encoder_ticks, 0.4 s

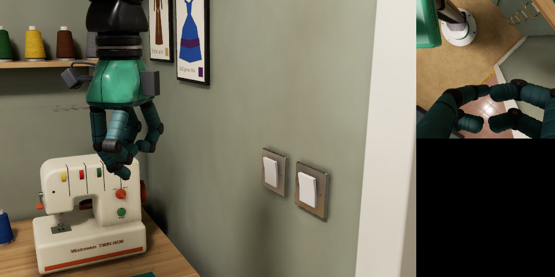R joints -69 7 93 0 81 -21, 199 358 1338, 0 0 -100, 0 100 0, 0, tips 0 -2 146, 18 12 109, -18 11 108, -18 -11 108. Torso joints 929. Camera 494 -124 1505, -33 92 -22, 94 34 0
1265,2122,3103,2047,2966,1807,0,0,-2,146,18,12,109,-18,11,108,-18,-11,108,929

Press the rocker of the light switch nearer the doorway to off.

1253,2176,3095,1936,2851,1810,0,0,0,147,18,11,108,-18,12,108,-18,-12,108,929
